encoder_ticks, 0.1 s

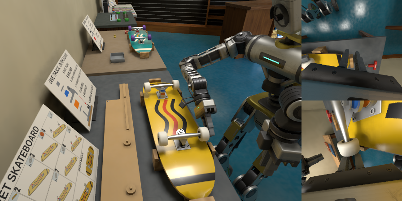R joints 58 27 -71 105 71 -48 80, 429 85 121, 16 78 -60, -12 -59 -80, 17. L joints 109 64 -101 103 -81 94 8, 429 319 203, 0 0 -100, 50 87 0, 19. Torso joints 409. Base. Camera 840 517 645, -30 -78 -56, -93 36 -1
2711,2356,1242,3248,2861,1507,2964,17,3287,2775,899,3214,1129,3120,2141,19,409,0,0,2048

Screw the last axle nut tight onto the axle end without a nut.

2855,2237,1186,3160,2878,1248,3062,17,3287,2775,899,3215,1129,3120,2141,19,409,0,0,2048
